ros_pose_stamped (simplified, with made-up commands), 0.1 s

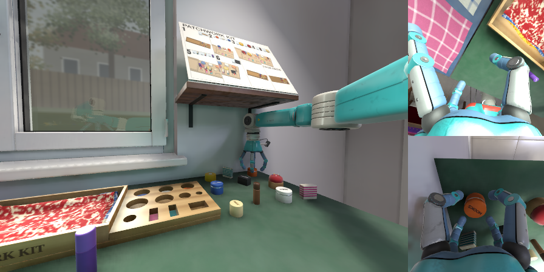R 522 -599 817, 0 -1 -100, -51 86 0, 62, tips 0 -38 123, 37 0 123, 0 38 123, -37 0 123. L 441 250 968, 0 1 -100, 88 -47 0, 67, tips 0 40 124, 96 0 109, 0 -40 123, -96 0 109. Base. Head -36 2. Camera 152 -53 984, 81 -59 -4, -59 -81 0
right_pose: {position: {x: 0.5217, y: -0.5988, z: 0.8168}, orientation: {x: 0.263, y: -0.965, z: 0.003, w: 0.002}}
right_gripper: {position: 0.0618}
right_thumb: {thumb_x: 0.0000, thumb_y: -0.0377, thumb_z: 0.1231}
right_index: {index_x: 0.0372, index_y: 0.0000, index_z: 0.1234}
right_middle: {middle_x: 0.0000, middle_y: 0.0376, middle_z: 0.1234}
right_ring: {ring_x: -0.0372, ring_y: 0.0000, ring_z: 0.1234}
left_pose: {position: {x: 0.4407, y: 0.2505, z: 0.9685}, orientation: {x: -0.857, y: -0.516, z: -0.003, w: 0.002}}
left_gripper: {position: 0.0665}
left_thumb: {thumb_x: 0.0000, thumb_y: 0.0399, thumb_z: 0.1235}
left_index: {index_x: 0.0959, index_y: 0.0000, index_z: 0.1088}
left_middle: {middle_x: 0.0000, middle_y: -0.0400, middle_z: 0.1233}
left_ring: {ring_x: -0.0963, ring_y: 0.0000, ring_z: 0.1086}
base: {forward: 0.0000, left: 0.0000, turn_left: 0.000}
head: {pan: -0.627, tilt: 0.035}

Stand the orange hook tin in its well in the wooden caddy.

right_pose: {position: {x: 0.5222, y: -0.5986, z: 0.8147}, orientation: {x: 0.263, y: -0.965, z: 0.003, w: 0.002}}
right_gripper: {position: 0.0626}
right_thumb: {thumb_x: 0.0000, thumb_y: -0.0382, thumb_z: 0.1229}
right_index: {index_x: 0.0374, index_y: 0.0000, index_z: 0.1235}
right_middle: {middle_x: 0.0000, middle_y: 0.0379, middle_z: 0.1234}
right_ring: {ring_x: -0.0375, ring_y: 0.0000, ring_z: 0.1234}
left_gripper: {position: 0.0662}
left_thumb: {thumb_x: 0.0000, thumb_y: 0.0400, thumb_z: 0.1235}
left_index: {index_x: 0.0961, index_y: 0.0000, index_z: 0.1086}
left_middle: {middle_x: 0.0000, middle_y: -0.0401, middle_z: 0.1232}
left_ring: {ring_x: -0.0958, ring_y: 0.0000, ring_z: 0.1084}
